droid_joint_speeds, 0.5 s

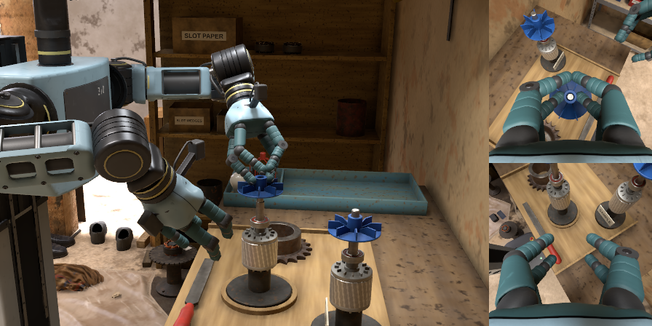R joints 69 98 -65 123 -59 61 -133, 418 -284 1009, 30 57 -76, 88 -48 0, 45, tips 19 -31 131, 19 30 131, -19 31 131, -19 -31 130. L joints 89 19 -75 102 -106 67 -64, 482 -116 1061, 35 -56 -75, -85 -53 0, 0, tips 19 8 128, 19 -5 127, -19 -16 131, -19 16 131. Torso joints 660. Camera 605 -1007 1346, -16 94 -29, 98 17 0

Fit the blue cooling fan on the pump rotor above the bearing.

[0.00, 0.00, 0.00, 0.00, 0.00, 0.00, 0.00, 0.59, 0.000, 0.000, 0.000, 0.000, 0.000, 0.000, 0.000, 0.000, 0.000, 0.000, 0.000, 0.000, -0.04, 0.01, -0.03, 0.02, -0.05, -0.04, 0.01, 0.94, 0.000, 0.014, 0.007, 0.000, -0.022, 0.011, 0.000, -0.022, 0.011, 0.000, 0.022, 0.011, 0.000]
